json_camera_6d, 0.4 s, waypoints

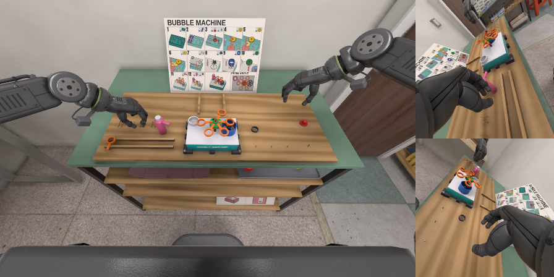R 288 -126 534, -1 58 82, -93 -30 21, 46, tips 13 10 104, 20 69 105, 5 69 106, -8 34 56, -18 34 49. L -231 -47 536, 3 56 83, -91 37 -21, 12, tips 12 -27 104, 20 -52 105, 5 -52 106, -8 -34 55, -18 -33 50. Base. Head 0 54. Camera 523, 0 -58 -82
{"right": {"position": [0.288, -0.126, 0.534], "rotation": [-0.369, 0.757, -0.539, -0.929, -0.305, 0.208], "gripper": 0.046, "thumb": [0.013, 0.010, 0.104], "index": [0.020, 0.069, 0.105], "middle": [0.005, 0.069, 0.106], "ring": [-0.008, 0.034, 0.056], "little": [-0.018, 0.034, 0.049]}, "left": {"position": [-0.231, -0.047, 0.536], "rotation": [0.424, 0.741, -0.520, -0.905, 0.368, -0.213], "gripper": 0.012, "thumb": [0.012, -0.027, 0.104], "index": [0.020, -0.052, 0.105], "middle": [0.005, -0.052, 0.106], "ring": [-0.008, -0.034, 0.055], "little": [-0.018, -0.033, 0.050]}, "base": [0.000, 0.000, 0.000], "head": [0.002, 0.951]}

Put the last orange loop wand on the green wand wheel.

{"right": {"position": [0.288, -0.126, 0.534], "rotation": [-0.369, 0.757, -0.539, -0.929, -0.304, 0.208], "gripper": 0.046, "thumb": [0.013, 0.010, 0.104], "index": [0.020, 0.069, 0.105], "middle": [0.005, 0.068, 0.106], "ring": [-0.008, 0.033, 0.056], "little": [-0.018, 0.034, 0.049]}, "left": {"position": [-0.332, -0.009, 0.568], "rotation": [-0.112, 0.813, -0.571, -0.992, -0.058, 0.111], "gripper": 0.013, "thumb": [0.012, -0.027, 0.104], "index": [0.020, -0.052, 0.105], "middle": [0.005, -0.052, 0.106], "ring": [-0.008, -0.035, 0.054], "little": [-0.018, -0.033, 0.050]}, "base": [0.000, 0.000, 0.001], "head": [0.002, 0.950]}
